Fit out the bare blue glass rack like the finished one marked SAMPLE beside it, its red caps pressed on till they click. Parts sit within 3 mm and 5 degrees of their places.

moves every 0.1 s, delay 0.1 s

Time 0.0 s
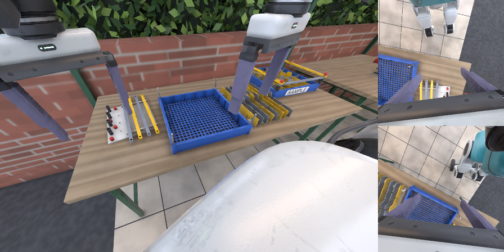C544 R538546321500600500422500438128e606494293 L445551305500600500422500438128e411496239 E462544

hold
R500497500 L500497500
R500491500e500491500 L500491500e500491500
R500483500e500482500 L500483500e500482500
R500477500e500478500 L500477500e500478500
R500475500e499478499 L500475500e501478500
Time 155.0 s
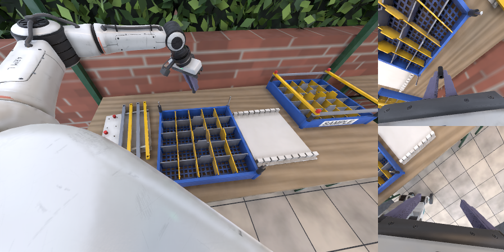C550 R613565239499600500579500439128e620530171 L509589388528589535422500562016e422524333 E533550

L566500505501503500500
L566500505501503499500
L560502505501503499500
L551505505
L535509504501501499500
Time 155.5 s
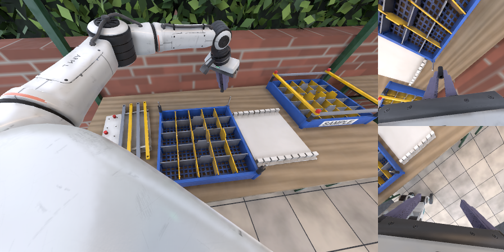C550 R613565239499600500579500439128e620530171 L544590390530590533425500567016e456525335 E533550

L520512503501501499500e523506495
L509511503
L503508502
L500506500
L500504500
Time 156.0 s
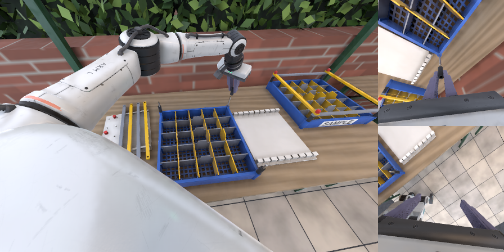C550 R613565239499600500579500439128e620530171 L556595391531589534426500567016e469529333 E533550

hold
hold
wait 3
L499501500
L498503499
L497504499
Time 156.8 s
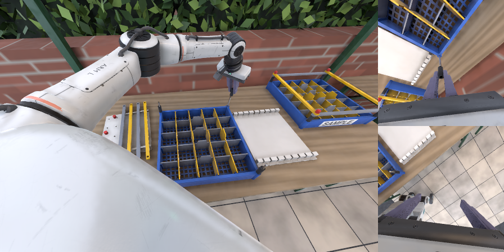C550 R613565239499600500579501439128e620530171 L555596391531589534426500567016e469530333 E533550

L498505500
L499506500499501501500
L500506500
L501505500500500500500
hold
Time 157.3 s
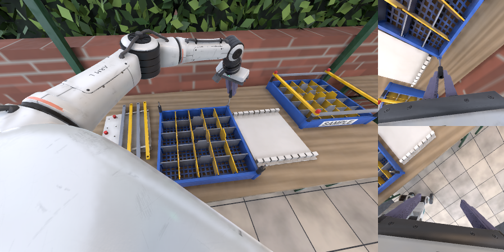C550 R613565239499600500579501439128e619530171 L555599391531589533427500568016e469531333 E533550

L499503500
hold
hold
L499509500
L499518500
L499525499
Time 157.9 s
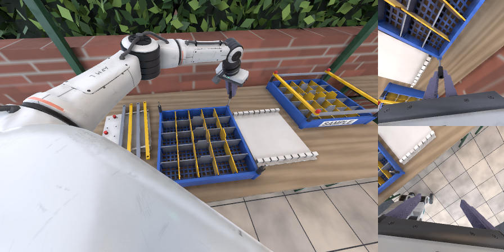C550 R613565239499600500579501439128e620530171 L555601391531589533427500568016e469532333 E533550

L499527499
L499526500
L499521500500500500515
L499512499
hold
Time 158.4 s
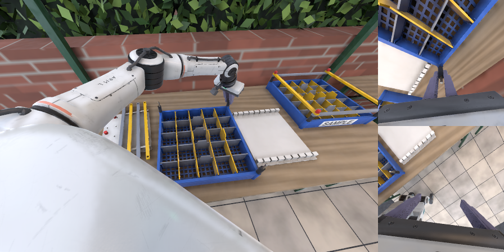C550 R613565239499600500579501439128e619530171 L555614391531589533427500568016e470540332 E533550

hold
hold
hold
L501497501
L501490501e503491501
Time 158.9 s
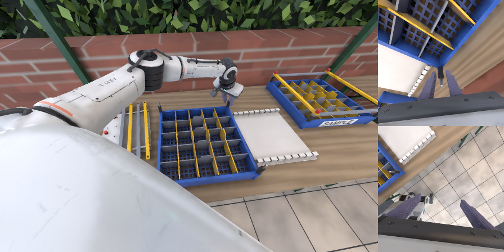C550 R613565239499600500579501439128e620530171 L555616391531589533427500568031e470540332 E533550

L500480500
L500467500
L500459500
L500464499
L500475500
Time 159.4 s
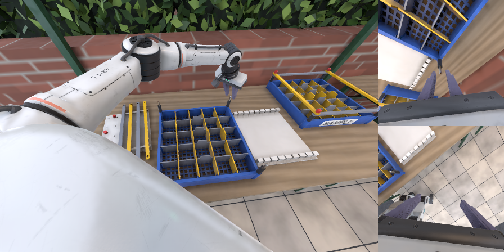C550 R613565239499600500579501439128e620530171 L555601391531589533427500568031e468532333 E533550

L500488501
L500497500
L500500500
hold
L499500499
L492498495499503501500
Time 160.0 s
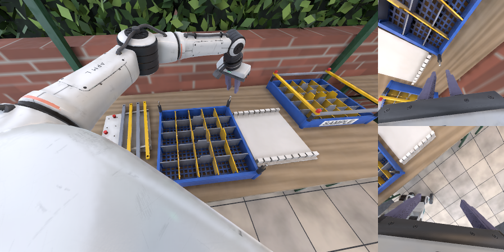C550 R613565239499600500579501439128e620530171 L555594391531589533427500568031e468529333 E533550

L482495491498508503500
L467496482497514504500e462490508
L453499474496520506500
L442501470496524507500
L438501470495527508500
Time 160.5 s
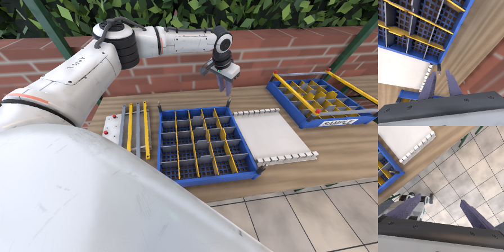C550 R613565239499600500579501439128e620530171 L541594384531592524442499581031e452526336 E533550

L434501475495529510500
L432501481496530511500e455499493
L430502490497530511500e462498492
L430501498498530511500e469499492
L431501503500531511500e473500492
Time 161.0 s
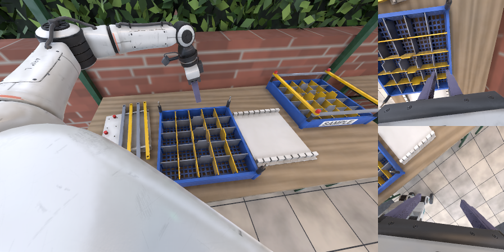C550 R613565239499600500579501439128e620530171 L505594372521598504492498600031e424526334 E533550

L430501507501531512496e472500489
L430501511503531511500e472501488
L431501512504531511493e471502486
L434504507505530510500e468504483
L438508499506530509500e464506478
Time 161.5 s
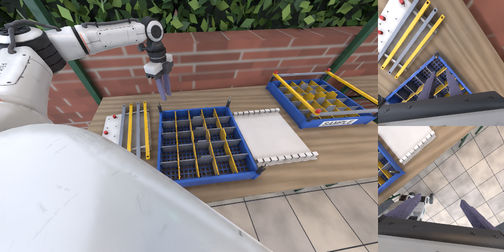C550 R613565239499600500579501439128e620530171 L467594376502600501549498587031e408527327 E533550

L444514488507531508500
L450520477508531508500
L456527468508529507500
L463535464508527505500
L475544471506520504500
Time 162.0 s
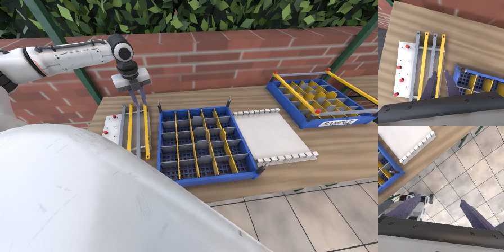C550 R613565239499600500579501439128e620530171 L437604368492598517589499546024e384533309 E533550

L485548482503512502500
L494540492501506501500
L498527497
L500513500
L500504500
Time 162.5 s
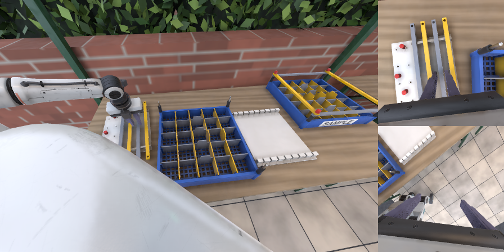C550 R613565239499600500579501439128e620530171 L429625359493597525597500525024e377536298 E533550

hold
hold
L500506500
L500512499
L500514499
